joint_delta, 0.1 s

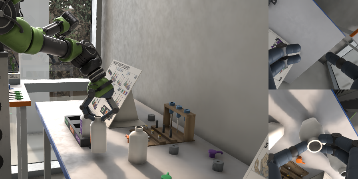R joints -14 -47 124 -38 -64 -101, 195 -250 133, -2 3 -100, -62 78 4, 18, tips 0 -17 128, 12 18 130, -12 18 131. L joints 18 -7 118 -42 -107 -102, 366 385 243, 0 0 -100, -34 94 0, 45, tips 0 32 130, 12 -31 131, -12 -31 131. Torso joints 817. Base. Camera -393 -1109 464, 64 74 -20, 76 -65 5

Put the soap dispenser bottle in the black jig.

R424542527501424503485t500509496i500494497m500492496 L500500499500500500499t500500500i500500499m500500499 B500500500
